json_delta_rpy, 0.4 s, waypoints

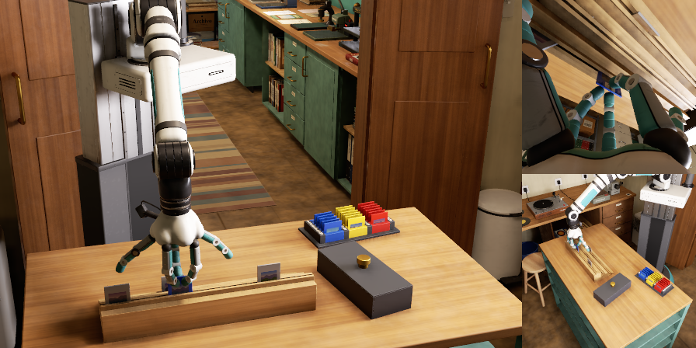R 626 -396 115, 0 0 -100, 74 67 0, 152, tips 0 -119 127, 13 -4 146, 69 95 129, -9 13 147, -15 -5 147. Base. Camera 1634 -1193 858, -65 66 -38, 72 70 0

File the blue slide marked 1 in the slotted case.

{"arm": {"position": {"x": -0.1, "y": 2.2, "z": -1.8}, "thumb": {"thumb_x": 0.0, "thumb_y": -0.1, "thumb_z": -0.1}, "index": {"index_x": 0.0, "index_y": 0.3, "index_z": 0.5}, "middle": {"middle_x": 0.2, "middle_y": 0.2, "middle_z": -0.3}, "ring": {"ring_x": 0.5, "ring_y": 0.2, "ring_z": 0.1}, "little": {"little_x": -0.3, "little_y": 0.2, "little_z": 0.0}}}
